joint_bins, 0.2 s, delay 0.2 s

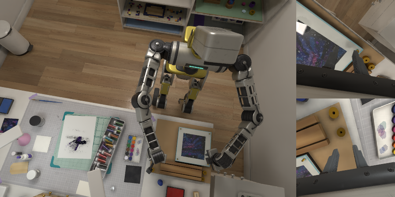R joints 90 8 -120 44 113 -70 -143, 590 -120 67, 1 0 -100, -9 -100 0, 36. L joints 66 29 -66 68 66 -92 -32, 548 207 67, 0 0 -100, 91 41 0, 36. Torso joints 378. Base. Camera 572 -183 1145, -30 -4 -95, -18 98 1

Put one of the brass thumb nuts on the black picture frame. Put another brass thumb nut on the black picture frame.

129 129 128 130 128 128 129 83 128 129 128 129 128 128 129 83 128 156 128 128
